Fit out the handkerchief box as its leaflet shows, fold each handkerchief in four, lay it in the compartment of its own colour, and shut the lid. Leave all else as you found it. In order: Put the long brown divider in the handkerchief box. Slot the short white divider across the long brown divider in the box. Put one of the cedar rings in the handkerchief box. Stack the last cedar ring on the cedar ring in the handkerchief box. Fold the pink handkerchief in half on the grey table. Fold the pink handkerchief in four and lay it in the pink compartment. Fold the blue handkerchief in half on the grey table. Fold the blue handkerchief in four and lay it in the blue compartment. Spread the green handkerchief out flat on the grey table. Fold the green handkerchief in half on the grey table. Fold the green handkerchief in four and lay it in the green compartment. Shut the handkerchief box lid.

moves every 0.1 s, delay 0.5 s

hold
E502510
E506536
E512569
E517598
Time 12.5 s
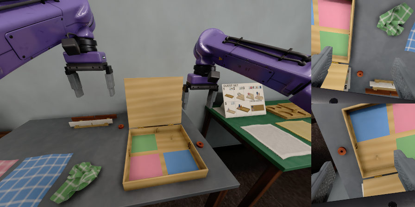C525 R547547345500600500400500490094e589522278 L456530334500600500400500490094e445515261 E495526

E519608
E517596
E511565
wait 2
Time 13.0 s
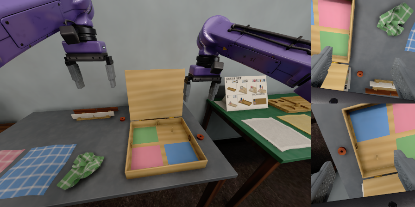C531 R550545345500600500400500492094e589520278 L458527336500600500400500492094e445513263 E496532

hold
hold
hold
hold
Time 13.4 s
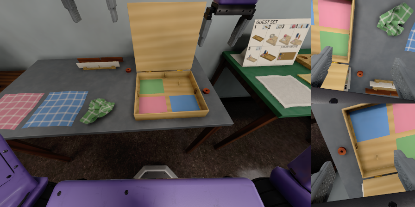C554 R558538347500600500400500500094e593513276 L466520345500600500400500500094e448506273 E500555

hold
R500497500 L500497500e500497500
R500492500e500493500 L500492500e500493500
R500486500e500486500 L500486500e500486500
R500479500e500479500 L500479500e500479500
R500473499e499473500 L500473500e500474501
R500466499e497470500 L500466500e501473504
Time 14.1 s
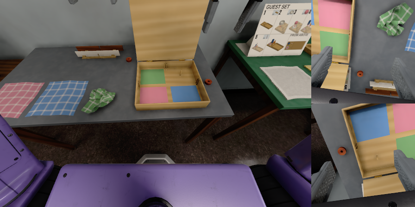C557 R559537347500600500400500501094e593512276 L467520346500600500400500501094e448505275 E500557

R500464499e496469500 L500464500e502473505
R500466500e497469500 L500466500e502473504
R500469500e498470500 L500469500e501472502
R500471500e499471500 L500471500e500472501
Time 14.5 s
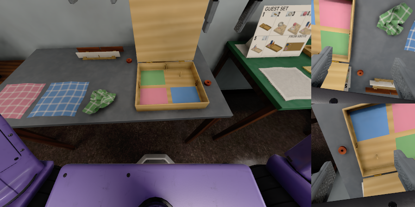C557 R559537347500600500400500501094e593512276 L467519346500600500400500501094e448505275 E500557

R500472500e500472500 L500472500e500471500
R500471500e500472500 L500471500e500471500
R500472500e501472500 L500472500e500470499
R500471500e500471500 L500471500e500470499
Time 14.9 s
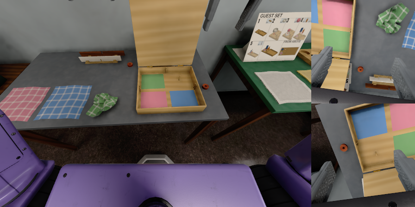C557 R559535347500600500400500501094e592512276 L467518346500600500400500501094e449506276 E500557

R500471500e500471500 L500470500e500471500
R500470500e500471500 L500470500e500471500
R500470500e500471500 L500470500e500471500
R500471500e500471500 L500471500e500470500
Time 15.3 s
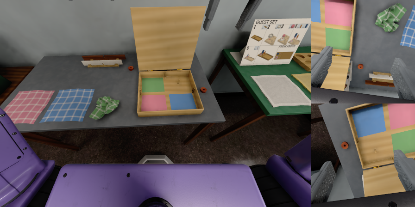C557 R559535347500600500400500501094e592511276 L467518346500600500400500501094e449506276 E500557

R500471500e500470500 L500470500e500471500
R500471500e500470500 L500470500e500470500
R500470499e500470500 L500470500e500470500
R499471499e501471500 L500471500e500470499
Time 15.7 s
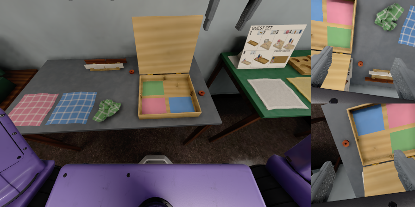C557 R559535347500600500400500501094e592511276 L467518346500600500400500501094e449506276 E500557

R500471500e501471500 L500472499e499470498
R500474500e502472500 L500474499e499469497
R500479500e504474500 L500479500e498469495
R500485500e504481500 L500485500e498477496
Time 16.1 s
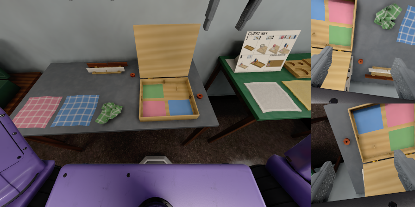C557 R559535347500600500400500501094e592511276 L467518346500600500400500501094e449506276 E500557

hold
hold
hold
hold
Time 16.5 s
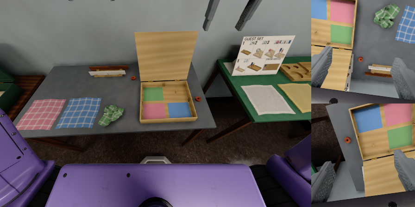C557 R559536347500600500400500501094e592512276 L467518346500600500400500501094e449506276 E500557

hold
hold
B500500502
B500500509
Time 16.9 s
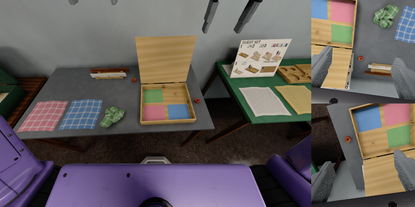C557 R559537347500600500400500501094e593512277 L467520346500600500400500501094e448505275 E500557

B500500522
R498500500 L498500500 B500500537
B500500551
B500500562
R497499500 L496500499 B500500572
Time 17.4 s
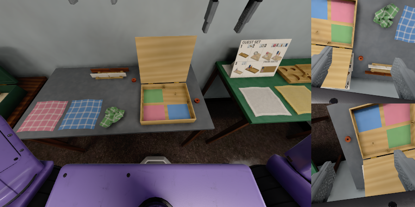C557 R559537347500600500400500501094e593512277 L467520346500600500400500501094e448505275 E500557

R498499500 B500500578
B500500582
B500500583
B500500581
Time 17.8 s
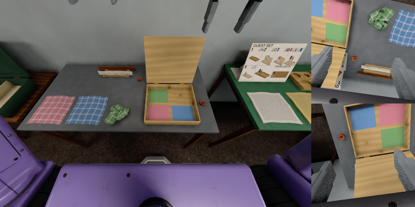C557 R559537347500600500400500501094e593512276 L467520346500600500400500501094e447505275 E500557

B500500577
B500500569
B500500560
B500500548
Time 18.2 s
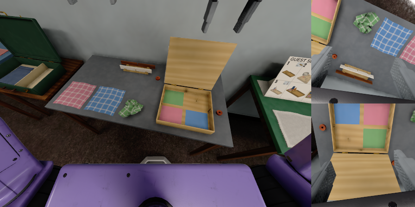C557 R559537347500600500400500501094e593512276 L466520346500600500400500501094e448505274 E500557

R502500499 L502499500 B500500535
B500500520
R503500499 L503499500 B502500507
B510500500
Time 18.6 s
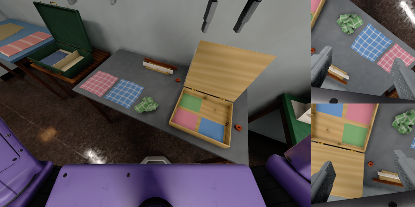C557 R559537347500600500400500501094e593512276 L466520345500600500400500501094e448505274 E500557

L503500500 B522500499
B535500499
B546500500
B555500500
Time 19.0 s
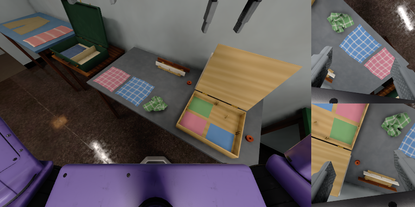C557 R559537347500600500400500501094e593512277 L466520346500600500400500501094e448505275 E500557

B563500501
B569500500
B572500500
B572500500
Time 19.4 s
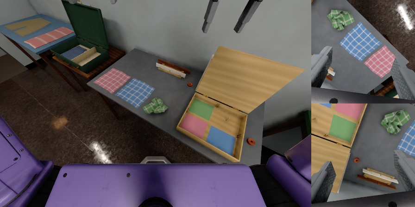C556 R559536347500600501400500501094e593512278 L467519346500600501400500501094e448505277 E500557

B569500501
B565500501
B558500500
B550500500
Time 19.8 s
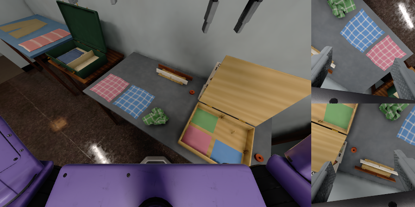C557 R559537347500600500400500501094e593512277 L467520346500600500400500501094e448505275 E500557

B539500500
B527500500
B513500500
B504500497
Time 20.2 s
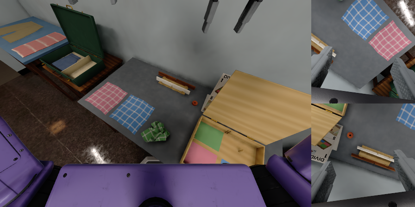C557 R559537347500600500400500501094e593512276 L467520346500600500400500501094e448505274 E500557

B499500490
B499500480
R502500499 L502499500 B500500470
B500500461
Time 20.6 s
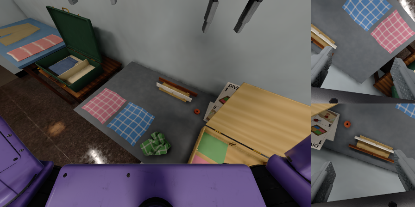C557 R559537347500600500400500501094e593512275 L467520346500600499400500501094e448505273 E500557

B500500452
B500500444
L501499497 B501500436
R501499497 L501499498 B500500429
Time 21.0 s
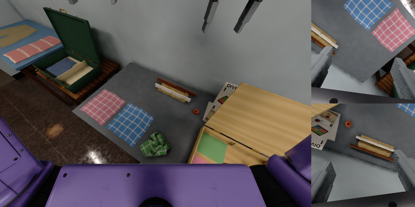C557 R559537347500600500400500501094e594512277 L467519346500600500400500501094e448505275 E500557

B500500423
R502500500 B500500419
B500500415
L501500500 B500500412
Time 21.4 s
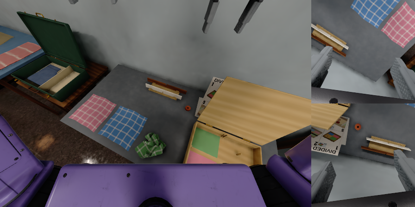C557 R559537347500600500400500501094e593512276 L467520346500600500400500501094e448505274 E500557

B500500410
B500500410
B500500410
B500500412
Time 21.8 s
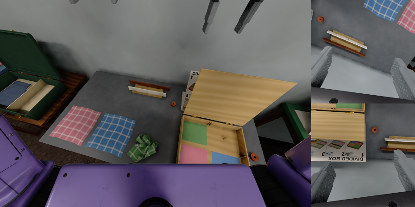C557 R560537347500600500400500501094e594512276 L467520346500600500400500501094e448505275 E500557

B500500414
B500500418
B500500423
B500500429
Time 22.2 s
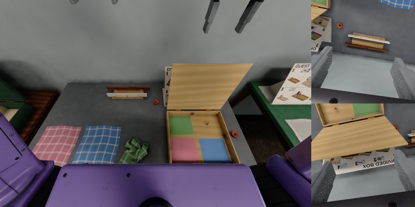C557 R560537347500600500400500501094e594512276 L467520346500600500400500501094e448506275 E500557

R499500500 L499500499 B500500436
B500500443
B500500451
R498500500 B500500460
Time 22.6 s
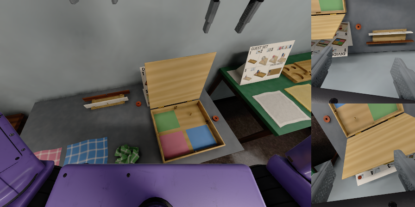C557 R560537347500600500400500501094e594512276 L467520346500600500400500501094e448506275 E500557

L498499499 B500500469
B500500479
R498499500 B500500489
L498500500
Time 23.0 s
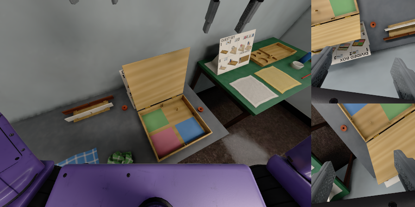C557 R560537347500600500400500501094e593512276 L467520346500600500400500501094e448505275 E500557

L498500500
R498500501
hold
hold
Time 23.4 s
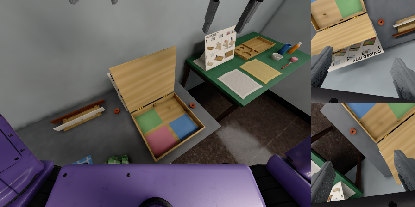C557 R560537347500600500400500501094e593512276 L467520346500600500400500501094e448505275 E500557

hold
L500500500
L497503501499501500500
L492510502497503500500
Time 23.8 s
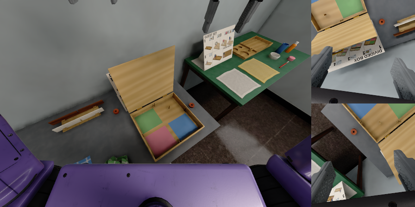C557 R559537347500600500400500501094e593512276 L467520346500600500400500501094e448505275 E500557

L486521504495506500500e483502504
L479534505492511501500e473504506
L474545505491516501500e462506508
L470553504490522501500e455510510
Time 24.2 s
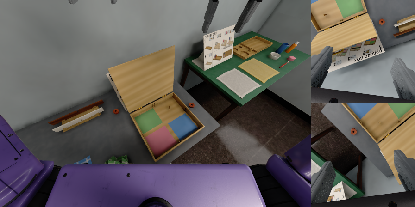C557 R559537347500600500400500501094e593512276 L467519346500600500400500501094e448505275 E500557

L470557503492527501500e449513509
L472558501495532502500e445518508
L476554500500536502500e442521505
L481547501505538503500e442525503
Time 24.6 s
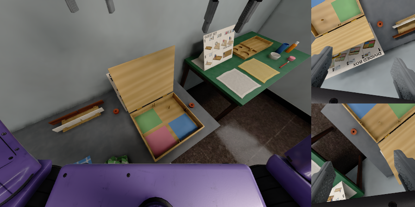C557 R559537347500600500400500501094e593512277 L462526347499600494400500508094e444506276 E500557

L484537502510539502500e444527500
L487527504514537502500e449527497
L489518505516533502500e455526495
L492510506516528503500e464523494
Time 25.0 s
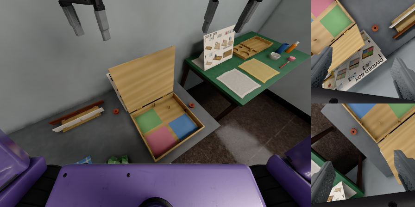C557 R559537347500600500400500501094e593512276 L454544348495599486407500536094e430509279 E500557

L494505505514522503500e472519495
L497502504510515502500
hold
hold
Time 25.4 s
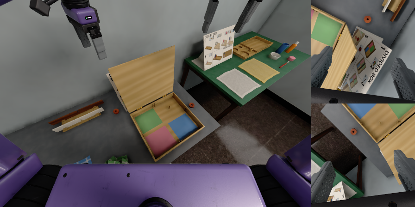C557 R559537347500600500400500501094e593512276 L449556348490599500429493570094e412517279 E500557

hold
hold
L495506500
L489513500
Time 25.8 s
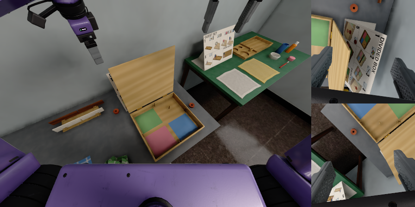C557 R559537347500600500400500501094e593512277 L447558350489598517448480583094e402524278 E500557

L480525499499500499500
L472536499498501499500
L463547500497501498500
L457555500496501498500e469537492
L454559500496500498500e468541491
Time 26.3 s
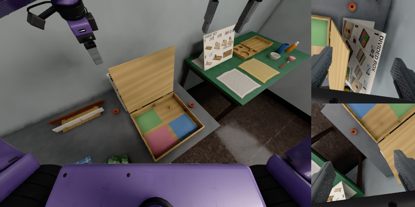C557 R559537347500600500400500501094e593512276 L446558350489598518449479584094e401524278 E500557

L453561499496500498500
L453561499496500498500
L452561499496501498500
L452561499496501498500
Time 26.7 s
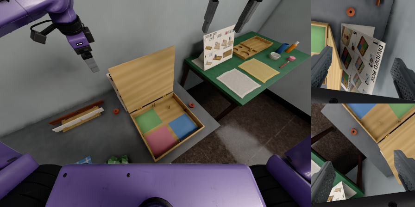C557 R559537347500600500400500501094e593512276 L438569350491598516449482584094e394530276 E500557

L452561500497501498500
L452561500497500498500
L453562500497501498500
L452561499497500498500e492525493
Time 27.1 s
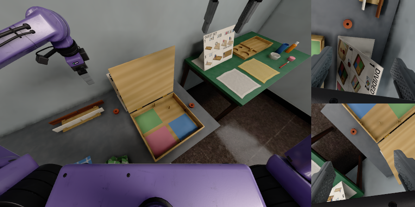C557 R559537347500600500400500501094e593512276 L423589350493599511449487585094e385543273 E500557

L452561499497501498500e494524496
L452561499497500498500e496521498
L453560500497501498500e498518501
L456556500497500499500
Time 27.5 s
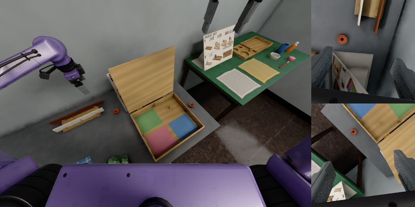C557 R559537347500600500400500501094e593512276 L408608351496600508450491586094e379553269 E500557

L460550500497501499500
L468540500
L477529500
L487517500500500500500
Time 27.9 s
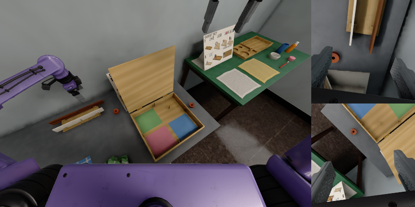C557 R559537347500600500400500501094e593512276 L393627351498600503450496587094e377560267 E500557

hold
hold
hold
hold
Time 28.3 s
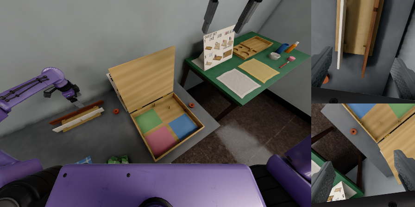C557 R559537347500600500400500501094e593512276 L381643350500600500451500587094e378564269 E500557

hold
L495507499500499500485
L490515497500499500460
L483527494500498500470
L479534493500498500483
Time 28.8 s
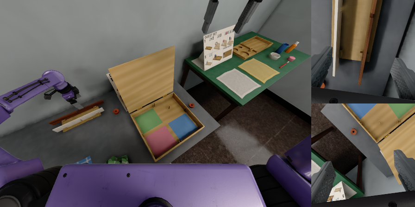C557 R559537347500600500400500501094e593512276 L379646350500600500451500587094e378565270 E500557

L480535494
L483534495500499500492
L489530496
L494527497500499500492
L498524499
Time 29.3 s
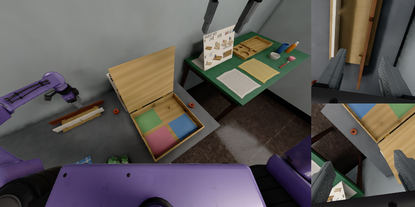C557 R559537347500600500400500501094e593512277 L376649350500600500450500587053e378566271 E500557

L499522500
L500516500
hold
L500504500
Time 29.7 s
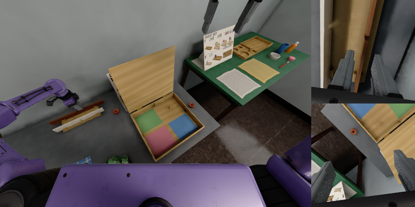C557 R559537347500600500400500501094e593512276 L371660348500600500449500586029e379569273 E500557

L500501500500500500478
hold
hold
hold
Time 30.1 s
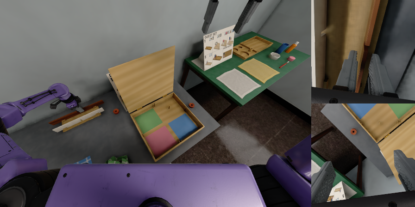C557 R559537347500600500400500501094e593512276 L370667348500600500448500585021e381571276 E500557

hold
hold
L500490500
L500479500
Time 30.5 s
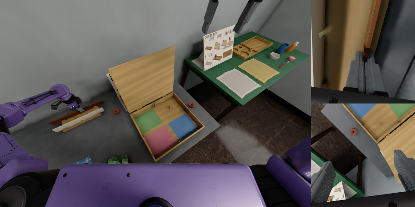C557 R559537347500600500400500501094e593512277 L370668348500600500448500586005e381571276 E500557

L500465500e492492484
L502456498500501500500
L506450491500503500500
L514448483499507501500
L527460470498511502500
L541474460497515502500
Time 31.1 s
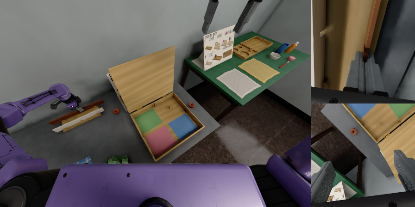C557 R559537347500600500400500501094e593512276 L370666348500600500448500585005e380571275 E500557

L553487455496517503500
L561493455497516502500
L566496459497513502500
L568497464498510502500
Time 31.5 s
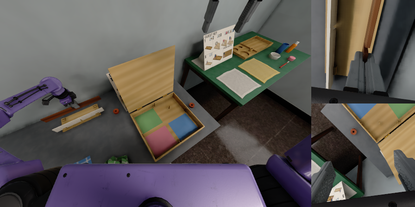C557 R559537347500600500400500501094e593512276 L371652346500600500450500587005e377567267 E500557

L571498469498507501500
L573498472498506501500
L575499476
L576499479499502500500
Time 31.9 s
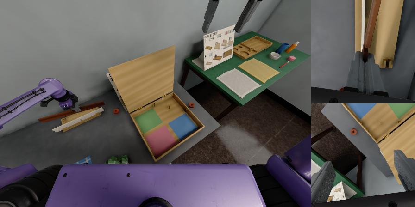C557 R559537347500600500400500501094e593512277 L385645334496600498465501594005e373569255 E500557

L576499483e511485541
L577500486500499500500e516483550
L578500490500497499500
L579500492500496499500
